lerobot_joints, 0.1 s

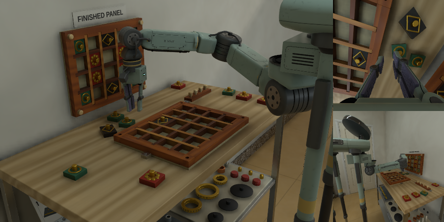R joints 36 101 -80 93 -78 99 -47, 740 112 80, 0 0 -100, 96 28 0, 24. Torso joints 618. Base. Camera -95 995 548, 57 -73 -38, -79 -61 -3
{"j1.pos": 35.7, "j2.pos": 101.3, "j3.pos": -80.2, "j4.pos": 93.5, "j5.pos": -77.8, "j6.pos": 99.0, "j7.pos": -46.6, "grip.pos": 20, "t1.pos": 618.0, "forward.pos": 0.0, "left.pos": 0.0, "turn_left.pos": 0.0}

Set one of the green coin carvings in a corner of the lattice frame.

{"j1.pos": 31.6, "j2.pos": 100.6, "j3.pos": -81.9, "j4.pos": 87.6, "j5.pos": -80.0, "j6.pos": 98.4, "j7.pos": -53.8, "grip.pos": 20, "t1.pos": 617.9, "forward.pos": -0.3, "left.pos": 0.0, "turn_left.pos": 0.0}
